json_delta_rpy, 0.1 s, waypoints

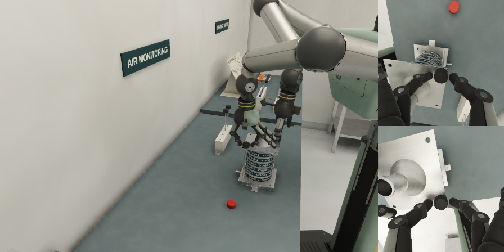R 339 -33 191, 8 3 -100, -49 -87 -7, 30, tips 0 -25 144, 23 102 129, 0 23 146, -23 102 129. L 482 25 190, -9 -3 -100, 93 -36 -7, 30, tips 0 25 145, 23 -103 129, 0 -23 147, -23 -103 129. Base. Camera 721 896 681, -2 -90 -43, -100 3 -1

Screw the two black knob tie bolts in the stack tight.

{"right": {"position": {"x": 0.2, "y": 0.4, "z": 0.7}, "rotation": {"roll": 0.1, "pitch": -0.1, "yaw": -0.3}, "grip": 0.17, "thumb": {"thumb_x": 0.0, "thumb_y": 4.0, "thumb_z": 0.0}, "index": {"index_x": 0.0, "index_y": -0.4, "index_z": 0.3}, "middle": {"middle_x": 0.0, "middle_y": -5.0, "middle_z": 0.0}, "ring": {"ring_x": 0.0, "ring_y": -0.1, "ring_z": 0.1}}, "left": {"position": {"x": 1.0, "y": -0.9, "z": -0.6}, "rotation": {"roll": 0.0, "pitch": 0.0, "yaw": -0.1}, "grip": 0.16, "thumb": {"thumb_x": 0.0, "thumb_y": -5.0, "thumb_z": 0.0}, "index": {"index_x": 0.0, "index_y": 0.3, "index_z": 0.3}, "middle": {"middle_x": 0.0, "middle_y": 5.0, "middle_z": 0.0}, "ring": {"ring_x": 0.0, "ring_y": 0.6, "ring_z": 0.6}}, "base": {"forward": -0.1, "left": 0.1, "turn_left": 0.0}}
